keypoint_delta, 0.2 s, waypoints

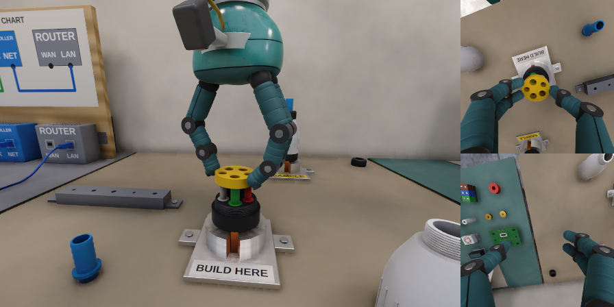R 341 -45 222, 1 100 -1, -97 1 23, 83, tips 0 -51 145, 12 49 147, -12 50 147. L 4 68 211, -1 100 -1, -90 0 44, 38, tips 0 27 145, 12 -28 146, -12 -28 147. Base. Head 6 14. Camera 1015, 0 25 97, 100 0 0

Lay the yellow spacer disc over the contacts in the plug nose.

R500500500t500500500i500500500m500500500 L500506500513500494487500506t500492498i500508498m500506498 B500500500
